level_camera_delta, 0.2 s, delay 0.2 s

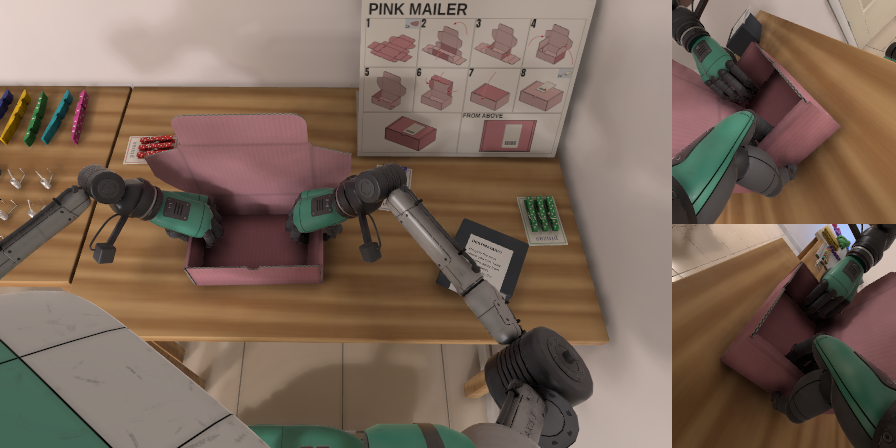R -41 757 395, -1 99 14, -100 -1 -2, 22, tips 14 29 123, 21 66 124, 4 66 124, -13 67 121, -28 69 109. L -252 763 391, 1 99 14, -100 -1 8, 3, tips 16 -33 123, 21 -52 124, 5 -51 123, -12 -49 120, -27 -52 108. Base. Camera 781, 0 87 49, 100 0 0

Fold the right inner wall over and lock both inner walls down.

R500506500499500500481t503524493i500489498m500496499r500499500l500499500 L499509500499500500497t502478492i499512495m500507496r500503499l500500501 B500500500
